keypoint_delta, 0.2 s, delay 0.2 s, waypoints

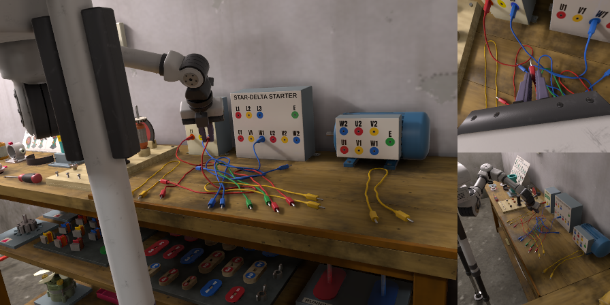R -85 232 1049, 2 86 51, 100 1 -5, 10. Base. Camera 343, -3 26 96, 99 11 0

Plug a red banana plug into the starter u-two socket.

R589496516549500500528499489 B500500500
